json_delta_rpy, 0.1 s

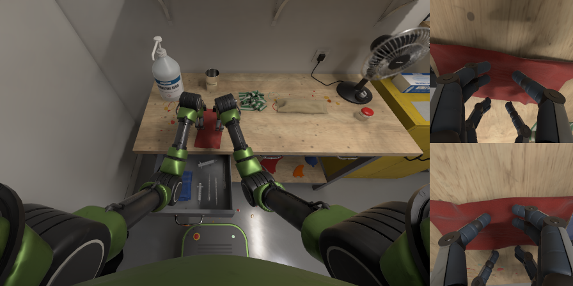R 655 -23 937, 0 11 -99, -100 7 0, 33, tips 0 -25 146, 12 24 146, -12 24 146. L 659 72 944, -1 -10 -99, 100 -5 0, 33, tips 0 26 145, 12 -25 146, -12 -25 146. Base. Head 0 58. Camera 104 0 1638, 53 0 -85, 0 -100 0

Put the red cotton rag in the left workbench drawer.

{"right": {"position": {"x": 0.0, "y": 0.1, "z": -0.8}}, "left": {"position": {"x": -0.6, "y": 0.2, "z": -2.5}, "grip": 0.27}}
